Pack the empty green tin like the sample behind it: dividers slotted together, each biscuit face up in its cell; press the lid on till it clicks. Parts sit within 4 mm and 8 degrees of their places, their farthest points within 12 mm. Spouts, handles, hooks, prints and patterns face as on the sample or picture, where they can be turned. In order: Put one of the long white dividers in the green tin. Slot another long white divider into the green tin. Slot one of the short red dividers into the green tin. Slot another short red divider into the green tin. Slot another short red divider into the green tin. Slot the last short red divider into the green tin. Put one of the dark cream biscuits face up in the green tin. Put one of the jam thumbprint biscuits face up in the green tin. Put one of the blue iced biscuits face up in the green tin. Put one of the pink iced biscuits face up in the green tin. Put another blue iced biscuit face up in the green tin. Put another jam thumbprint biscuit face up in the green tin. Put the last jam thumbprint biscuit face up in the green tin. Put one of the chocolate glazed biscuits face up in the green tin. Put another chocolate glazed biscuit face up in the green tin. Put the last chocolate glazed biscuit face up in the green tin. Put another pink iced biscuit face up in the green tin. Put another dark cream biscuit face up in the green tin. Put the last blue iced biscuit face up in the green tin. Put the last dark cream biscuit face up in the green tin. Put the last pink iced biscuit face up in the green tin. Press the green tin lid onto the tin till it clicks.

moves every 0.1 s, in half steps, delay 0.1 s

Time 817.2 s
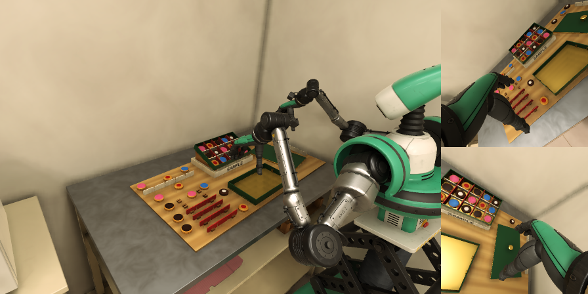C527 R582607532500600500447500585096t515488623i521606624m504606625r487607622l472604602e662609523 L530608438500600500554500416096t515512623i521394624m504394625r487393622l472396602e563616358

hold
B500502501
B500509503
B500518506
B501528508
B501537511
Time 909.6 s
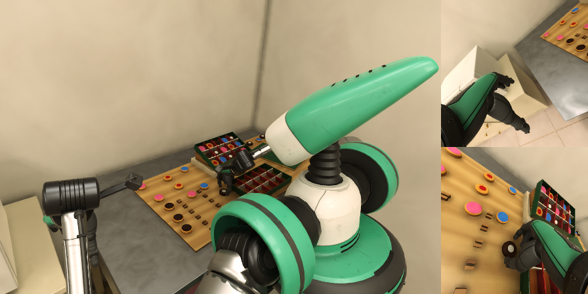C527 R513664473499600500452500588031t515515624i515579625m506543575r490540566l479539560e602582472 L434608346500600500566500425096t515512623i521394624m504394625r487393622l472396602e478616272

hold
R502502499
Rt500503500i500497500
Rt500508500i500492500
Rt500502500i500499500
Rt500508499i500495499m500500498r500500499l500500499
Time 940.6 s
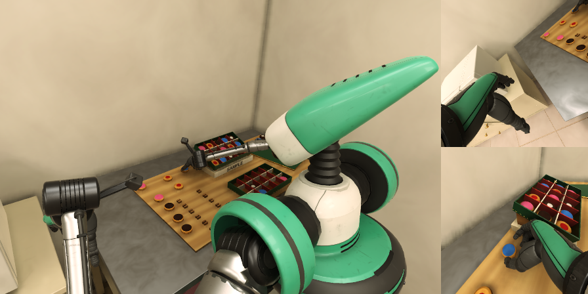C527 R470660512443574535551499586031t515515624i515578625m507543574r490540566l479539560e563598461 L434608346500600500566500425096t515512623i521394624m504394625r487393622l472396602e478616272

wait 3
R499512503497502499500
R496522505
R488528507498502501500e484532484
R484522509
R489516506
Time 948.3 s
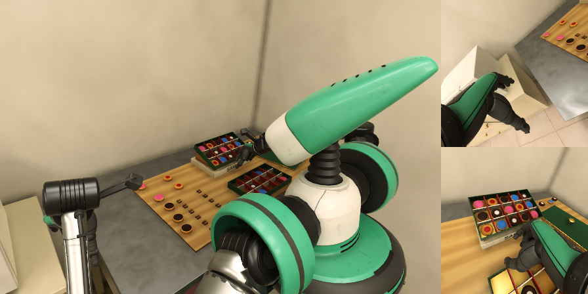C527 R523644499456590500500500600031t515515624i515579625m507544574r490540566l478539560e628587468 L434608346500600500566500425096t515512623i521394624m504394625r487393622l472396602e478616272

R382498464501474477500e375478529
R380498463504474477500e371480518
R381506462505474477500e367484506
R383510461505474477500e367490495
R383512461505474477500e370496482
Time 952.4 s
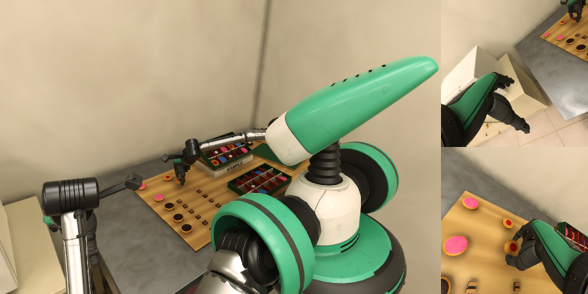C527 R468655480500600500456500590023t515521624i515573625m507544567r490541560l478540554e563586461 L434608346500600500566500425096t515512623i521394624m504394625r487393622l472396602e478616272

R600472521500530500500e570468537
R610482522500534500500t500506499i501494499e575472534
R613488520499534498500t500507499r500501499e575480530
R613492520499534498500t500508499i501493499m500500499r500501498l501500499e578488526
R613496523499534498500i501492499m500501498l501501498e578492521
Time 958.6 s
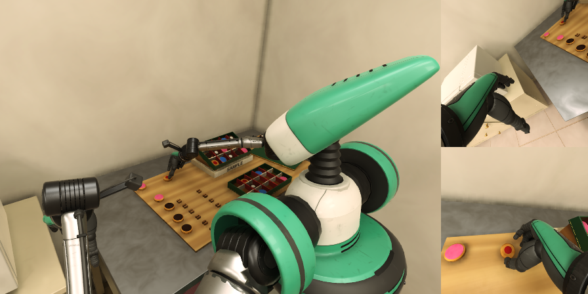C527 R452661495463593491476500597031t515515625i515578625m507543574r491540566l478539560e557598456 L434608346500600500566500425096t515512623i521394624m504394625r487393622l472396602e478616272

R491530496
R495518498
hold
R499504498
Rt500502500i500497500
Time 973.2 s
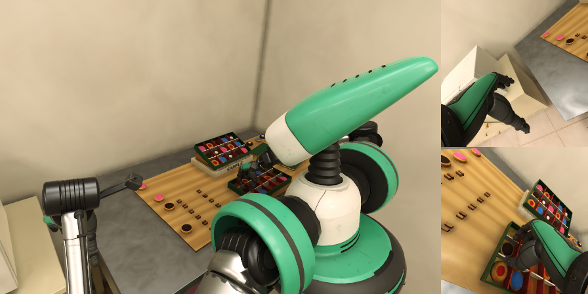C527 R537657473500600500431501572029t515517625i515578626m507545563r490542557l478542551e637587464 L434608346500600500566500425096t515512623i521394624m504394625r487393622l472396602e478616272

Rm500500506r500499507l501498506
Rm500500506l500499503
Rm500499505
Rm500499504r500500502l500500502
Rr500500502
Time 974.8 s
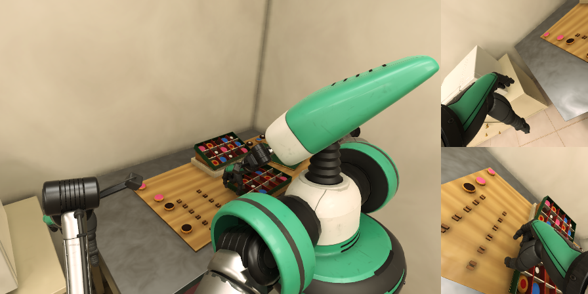C527 R517650453501600500431501572031t515516625i515578626m506544575r490541566l479539559e609581472 L434608346500600500566500425096t515512623i521394624m504394625r487393622l472396602e478616272

R422498424501500502500e383494498
R424504423e379500486
R422504424e384504479
R422508424e388506470
R424512423e393512463
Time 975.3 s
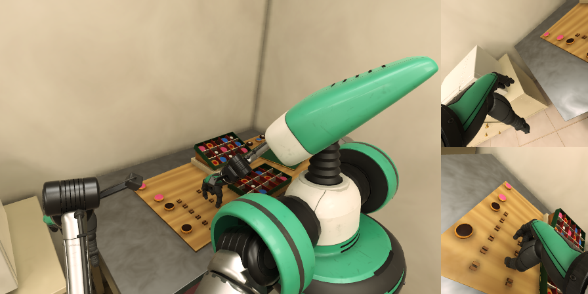C527 R497651434500600500431500573031t515516625i515578626m506544575r490541566l479539559e579581468 L434608346500600500566500425096t515512623i521394624m504394625r487393622l472396602e478616272

R425514425e398514455
R428520426e408520452
R440524439e425522454
R459526458
R479522477
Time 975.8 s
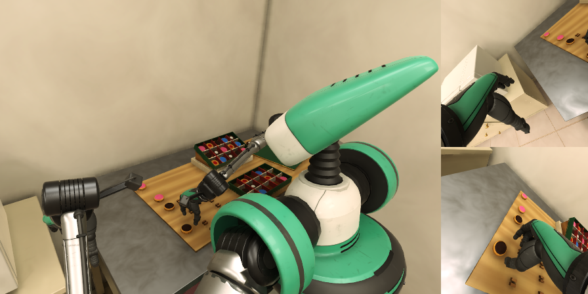C527 R481657418501600500431500572031t515516625i515578626m506544575r490541566l479539559e558585457 L434608346500600500566500425096t515512623i521394624m504394625r487393622l472396602e478616272

hold
hold
hold
R500500500
hold
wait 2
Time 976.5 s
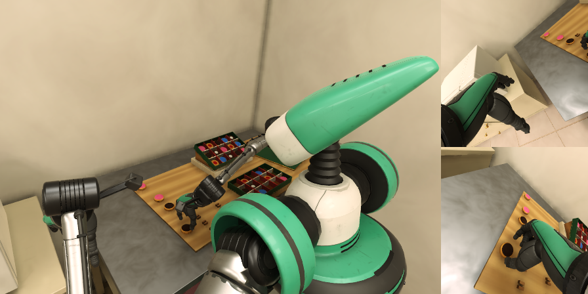C527 R479658417500600500431500572031t515516625i515578626m506544575r490541566l479539559e556586456 L434608346500600500566500425096t515512623i521394624m504394625r487393622l472396602e478616272

R500512500
R502526499
R502534499
R501530502
R501518502
hold
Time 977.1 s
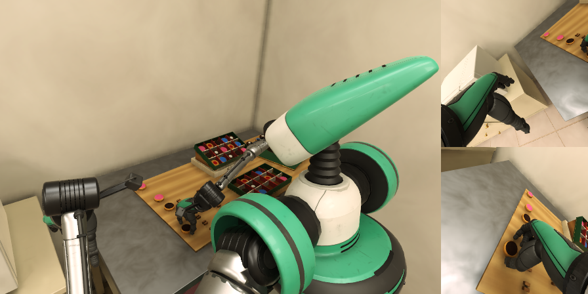C527 R480664417500600500431500572031t515515625i515578626m506544575r490541566l479539559e556590456 L434608346500600500566500425096t515512623i521394624m504394625r487393622l472396602e478616272

hold
R500502500t500506500i500493500
Rt500507500i500491500
Rt501506499i501494499m500500499r500500499
Rt501512498i501490498m500500497r500500497l501500498
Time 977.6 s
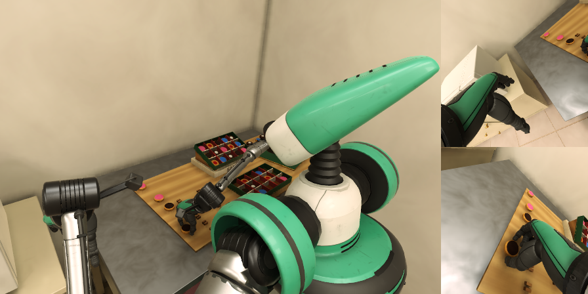C527 R480664417500600500431500572025t514518625i515573626m507544574r490541566l479539559e556590456 L434608346500600500566500425096t515512623i521394624m504394625r487393622l472396602e478616272

Rt501512498i501491498
Rm500500497r500500497l501501497
Rm500500497r500500497
Rm500500497r500500497l501500497
Ri501494499m500500497r500500497l500500498
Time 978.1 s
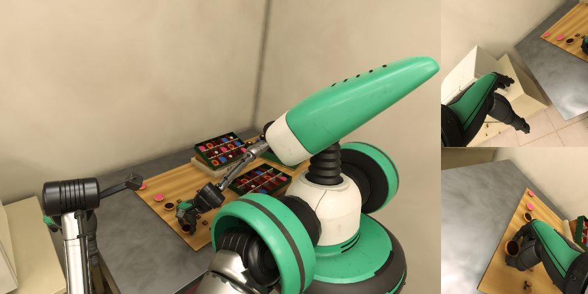C527 R480664417500600500431500572023t514519624i515571625m507544569r490541562l479539556e556590456 L434608346500600500566500425096t515512623i521394624m504394625r487393622l472396602e478616272

R499498503
R499484503m500500497r500500497l500500498
R502466504e504476503
R511452508500504500500i500492499m500500497r500501497l500501498
R526448518500510500500
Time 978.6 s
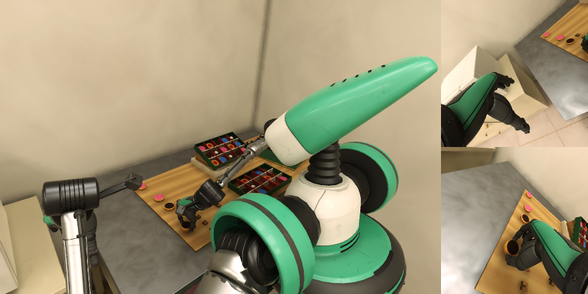C527 R480659418500600500432500573022t515521624i515572625m507544565r491541558l479540552e557587457 L434608346500600500566500424096t515512623i521394624m504394625r487393622l472396602e478616272

R551458539500518500500
R573470558500524500500t501508499i501491498m500501498r499501499l500501499e562478539
R586482570500528500500e576482543
R589486572500528500500e580484538
R588490570499528498500
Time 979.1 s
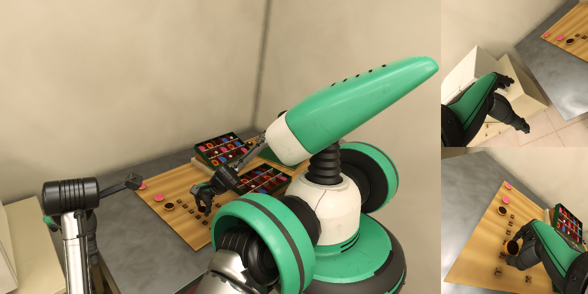C527 R497651431499600500447499585023t515521625i515571625m507545563r490542556l478541551e572582466 L434608346500600500566500424096t515512623i521394624m504394625r487393622l472396602e478616272

R588492570499528498500
R589494572501528497500e589496525
R589494572502528499500e596496521
R589496572502528499500e599498514
R589496572500528500500e604502507
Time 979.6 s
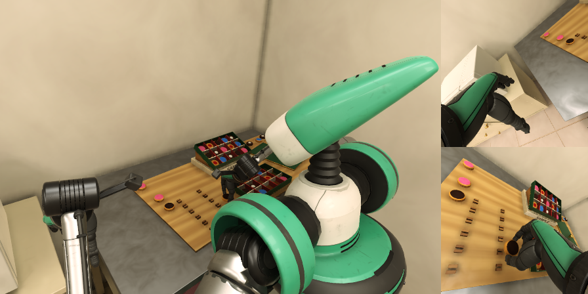C527 R520650449499600500469500595023t515521625i515571625m507545563r490542556l478541551e596581472 L434608346500600500566500425096t515512623i521394624m504394625r487393622l472396602e478616272

R588498570499528498500e606502502
R588500570499528498500e601508493
R588500570501528497500t500510498r500501499l500501500e600510487
R588500570502528499500e602514479
R588502570502528499500e597516472
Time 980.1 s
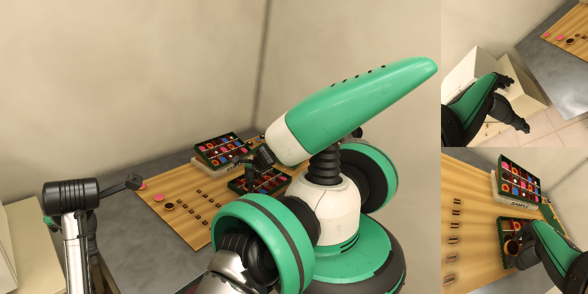C527 R542650467499600500493500600022t515521624i515572625m507545563r490543556l478542551e623583469 L434608346500600500566500425096t515512623i521394624m504394625r487393622l472396602e478616272

R588504570500528500500e593518465
R588508570499528498500
R588506570500528500500
R587512569502528499500
R581514565502526499500
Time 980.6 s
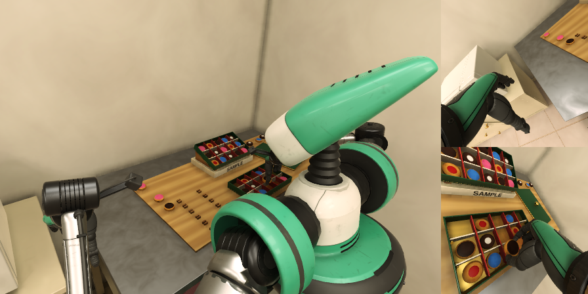C527 R564652484499600500517500598022t515521624i515572625m507545563r490543556l478542551e645589459 L434608346500600500566500424096t515512623i521394624m504394625r487393622l472396602e478616272

R563518550501522497500t499508499
R541518534500516500500
R520512516
hold
R499498498502500499500
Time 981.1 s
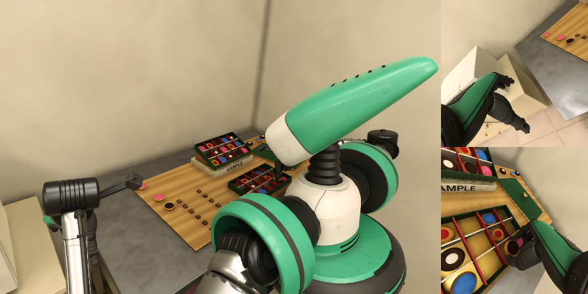C527 R574655492499600500529500596023t513521624i515572625m507545563r490543556l478542551e651591455 L434608346500600500566500425096t515512623i521394624m504394625r487393622l472396602e478616272

R499498498
hold
hold
R500506500t501509499
R502512499t501507499i501494499
Rt500502500i500498500
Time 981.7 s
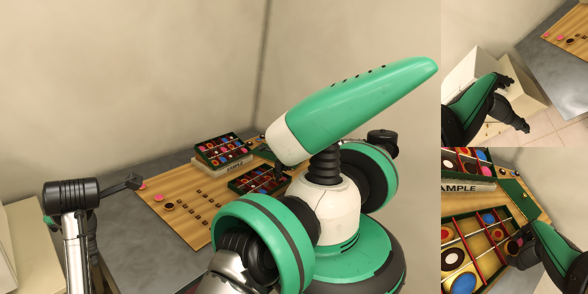C527 R574656492500600500529500596023t514521625i515572625m507545563r490543556l478542551e650591455 L434608346500600500566500425096t515512623i521394624m504394625r487393622l472396602e478616272

R502504499t500499500i500501500
Rt500498500i500501500
Rt500498500i500502500
Rt500498500i500502500
Rt500497500i500503500
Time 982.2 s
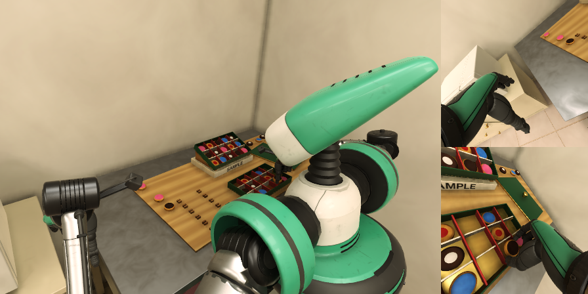C527 R575657492500600500529500596026t514519625i515574625m507545563r490543556l478542551e651592455 L434608346500600500566500425096t515512623i521394624m504394625r487393622l472396602e478616272

Rm500499505r500498504l501498503
Rt501499500m500499506r500499503l500499503
Rm500500506r500498506l500499504
Rm500500506r500499504l500499502
Rt501500500m500500505l501498504
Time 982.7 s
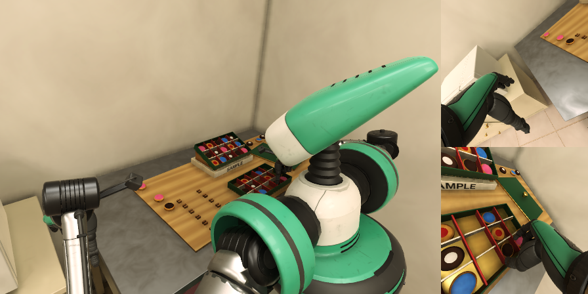C527 R575657492500600500529500596029t514516625i515577625m507544569r490541561l478541555e651592455 L434608346500600500566500425096t515512623i521394624m504394625r487393622l472396602e478616272

Rm500500504r500500502l501499504
Rr500500502l501499503
Rr500500502
Rr500500502l500500501
R494492497t500499500i500502500r500500502
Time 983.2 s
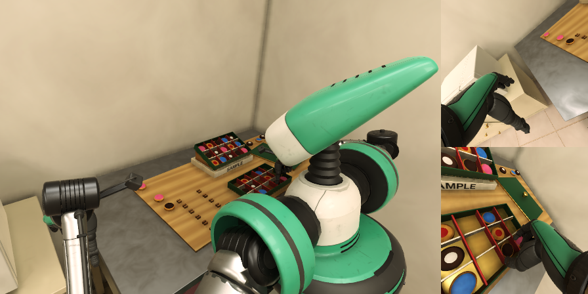C527 R575657492500600500529500596029t515516625i515577625m507544574r490540565l479539559e651592455 L434608346500600500566500425096t515512623i521394624m504394625r487393622l472396602e478616272

R485476492500498500500
R459470484500494500500
R427472471500490500500e442474543
R401482460499486498500e411466558
R392488456499486498500e396468556
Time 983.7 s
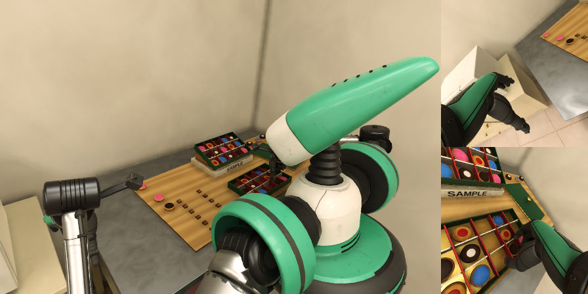C527 R561651486500600501523499597031t515516625i515579625m507544574r490540566l479539560e640587462 L434608346500600500566500425096t515512623i521394624m504394625r487393622l472396602e478616272

R391494455499486498500e393474549
R391494455498486501500e389476538
R392496456498486501500e386482528
R392496456499486503500e387488518
R391500455501486502500e388494511
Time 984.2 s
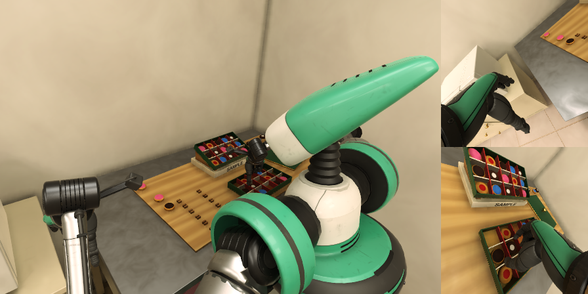C527 R534650475500600500511500599031t515516625i515579625m507544574r490540566l479539560e611582472 L434608346500600500566500425096t515512623i521394624m504394625r487393622l472396602e478616272

R391500455500484500500e389496501
R392498456500484500500e391498493
R394502455498486501500e394500485
R394506455499486503500e401506481
R390502457501486502500e401506472
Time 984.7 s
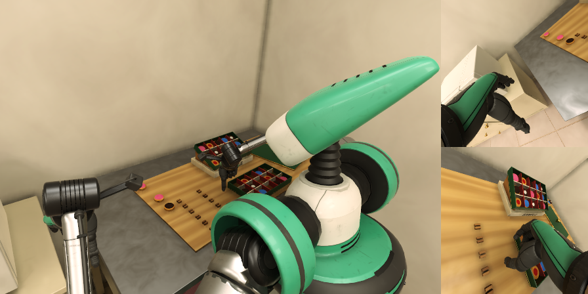C527 R509650465501600500500500600031t515516625i515579625m507544574r490540566l479539560e589581471 L434608346500600500566500425096t515512623i521394624m504394625r487393622l472396602e478616272

R392506456501486502500e404510466
R392504456501486502500e407510459
R394508455499486503500e411512453
R392510456500484500500
R393512458501484502500
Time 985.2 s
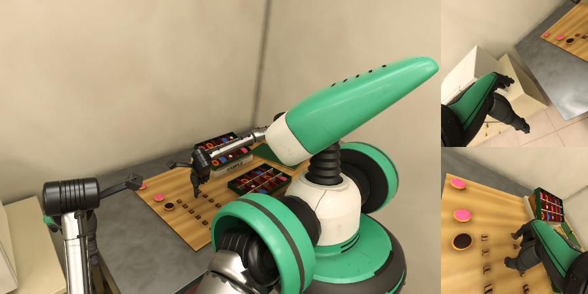C527 R482652454501600499487501599031t515516625i515579625m507544574r490540566l479539560e564584461 L434608346500600500566500425096t515512623i521394624m504394625r487393622l472396602e478616272

R396518459501486502500
R410522465501488502500e438538440
R436524475501490502500e458544457
R464520488e479538475
hold
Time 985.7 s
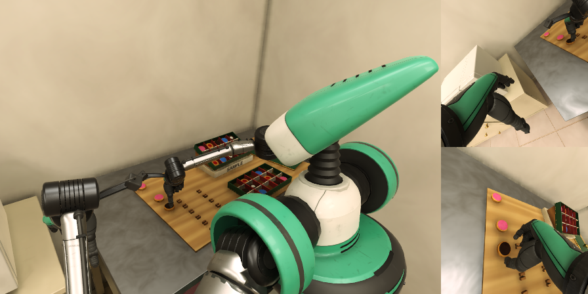C527 R460658445501600500477501597031t515516625i515579625m507544574r490540566l479539560e546594446 L434608346500600500566500425096t515512623i521394624m504394625r487393622l472396602e478616272

hold
hold
hold
hold
R503514501e506516503
R505526502e509534504
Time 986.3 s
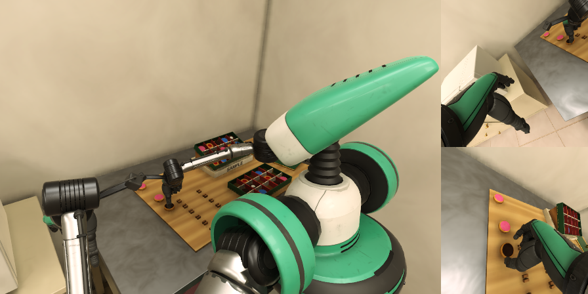C527 R459659445500600500477500597031t515516625i515579625m507544574r490540566l479539560e546595446 L434608346500600500566500425096t515512623i521394624m504394625r487393622l472396602e478616272

R505534502498500501500e509544504
R503530501e507538501
R500520500e504526498
hold
hold
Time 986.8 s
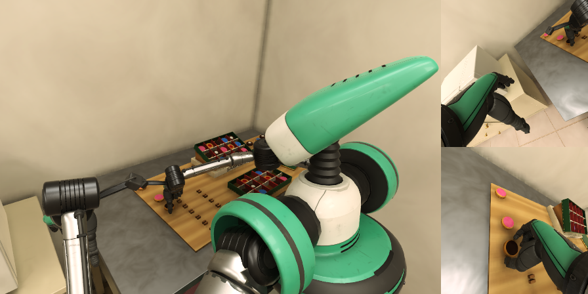C527 R460664446500600499477501597031t515515625i514578625m507544574r490540566l479539560e547603446 L434608346500600500566500425096t515512623i521394624m504394625r487393622l472396602e478616272

Rt500504500i500497500
Rt500507500i500491500
Rt500506500i500489500
Rt500506500i501495500
Rt500501500
Rt500505499i501494499r500500499
